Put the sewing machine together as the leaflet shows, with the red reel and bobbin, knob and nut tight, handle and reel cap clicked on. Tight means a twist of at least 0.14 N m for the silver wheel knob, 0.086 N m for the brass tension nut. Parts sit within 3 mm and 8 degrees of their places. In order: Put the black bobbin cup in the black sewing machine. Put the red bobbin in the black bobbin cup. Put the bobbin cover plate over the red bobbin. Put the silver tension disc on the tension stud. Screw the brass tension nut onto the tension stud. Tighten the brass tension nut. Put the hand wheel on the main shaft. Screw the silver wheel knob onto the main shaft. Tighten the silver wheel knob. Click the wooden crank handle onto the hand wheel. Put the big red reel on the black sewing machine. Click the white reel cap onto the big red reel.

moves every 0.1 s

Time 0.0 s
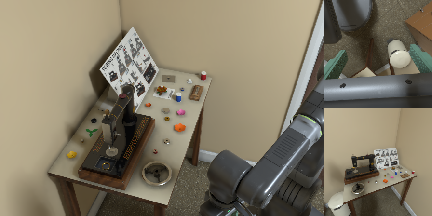C542 R534712370500600500423500436110e605622420

R500500501
R500497501
R500490501e500491500
R501482501e500482500
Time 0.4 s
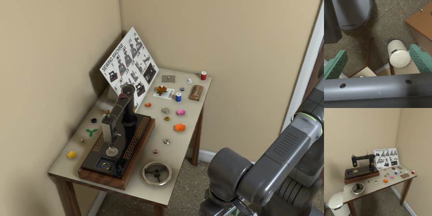C542 R534708370500600500423500436110e605621420

R501477501e500478501
R500475501e501479501
R500477501e500480500
R500481501e500480500
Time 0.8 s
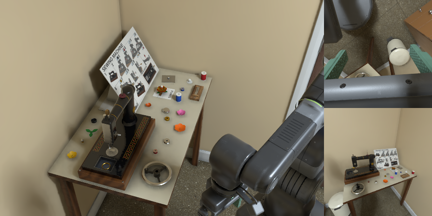C542 R534698370500600500423500436110e606611421

R500488501e498481498
hold
hold
hold
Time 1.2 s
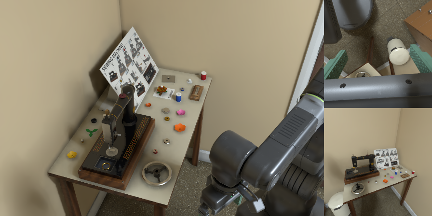C542 R534696370500600500423500436110e605607420

hold
hold
B501500500
B505498500
B513496500
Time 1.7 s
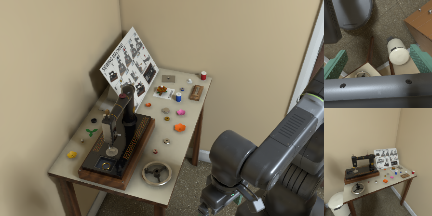C542 R534696371500600500423500436110e605607421

B521493500
B528490500
B534488500
B540486500
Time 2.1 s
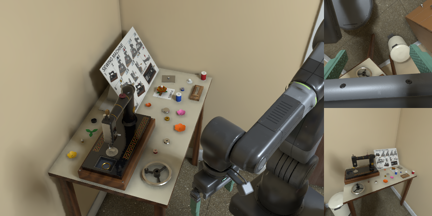C542 R529696382500600500423500436110e601607433

B546485500
B551483500
B555481500
B559480500
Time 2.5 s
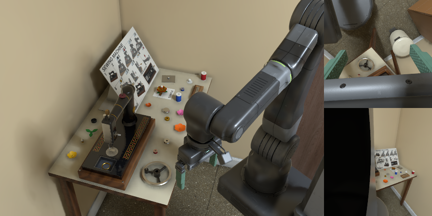C542 R521696404500600500423500436110e592607454

B562479500
B564478500
B565477500
B566477500
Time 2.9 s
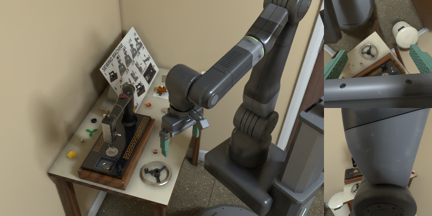C542 R510696432500600500423500436110e582607483

B566478500
B564478500
B562479500
B559480500
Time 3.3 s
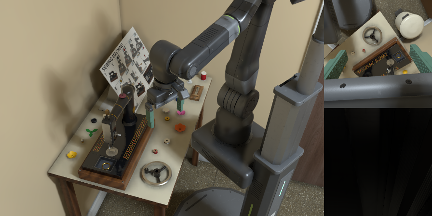C542 R500696461500600500423500436110e571607511

B556481500
B552482500
B546484500
B540486500
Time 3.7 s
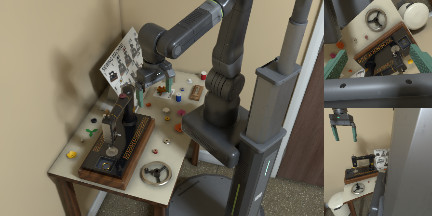C542 R491696484500600500423500436110e562607534

B535488500
B529491500
B521493500
B513495500
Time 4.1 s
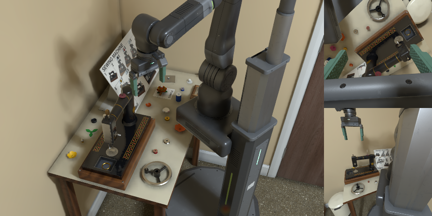C542 R486696497500600500423500436110e557607547

B506498500
hold
hold
hold
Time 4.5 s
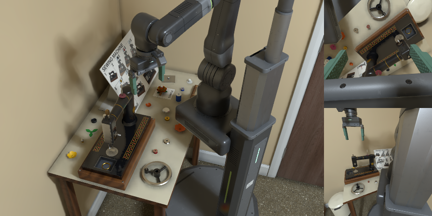C542 R485696498500600500423500436110e557607548

hold
R495504505500500500460
R488509510501501501460
R478517517502501501460
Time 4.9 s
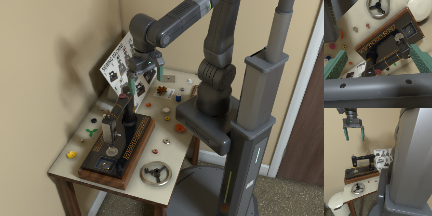C542 R483698500500600501423500437102e556607547

R469523523502501502460
R461529529503500503464
R457533533503500503500
R454535535504499503500
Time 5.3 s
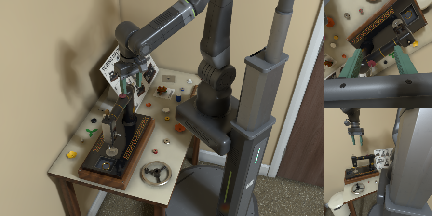C542 R469709510497600504422500437055e544607538

R454535535504498503500
R456535535503497503500
R457537536503496503500
R459539536503496503500
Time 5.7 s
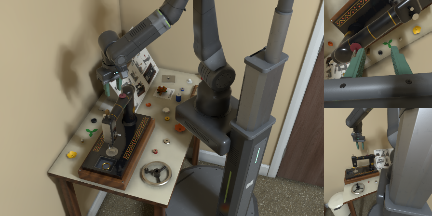C542 R447727527493599509425501434044e523612533

R463541536503497502500
R467543536
R470546535
R473549535
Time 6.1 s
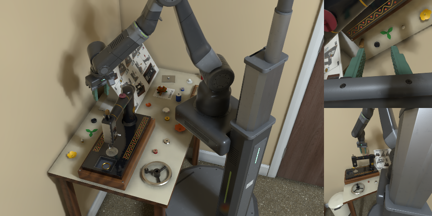C542 R433744540492599511427502432044e500621533

R476551534500500500500
R477552533
R478552533499501501500
R479551532
